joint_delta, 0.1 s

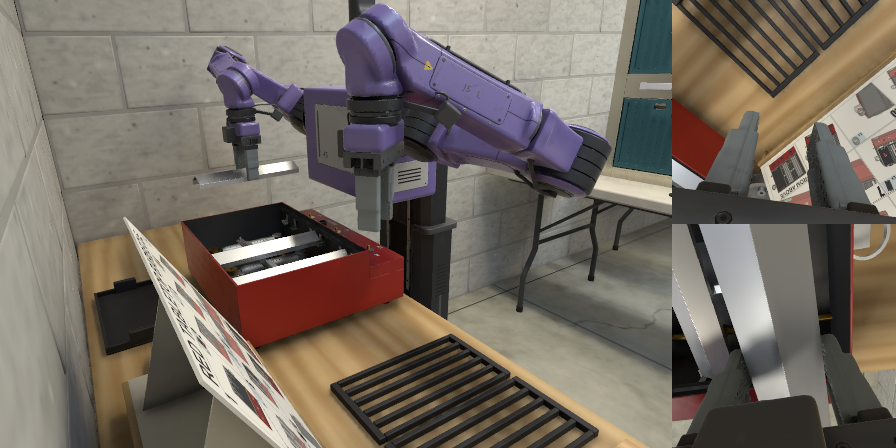R joints 134 48 70 136 -31 -96 107, 315 -121 268, 0 0 -100, 4 -100 0, 58. L joints 128 100 81 118 -8 -163 40, 343 459 315, 0 0 -100, 82 57 0, 40. Torso joints 693. Base. Camera 671 925 505, -47 -82 -33, -86 51 -4

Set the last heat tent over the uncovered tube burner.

R503497502501503500503494 L495505509501508491504500 B505500474
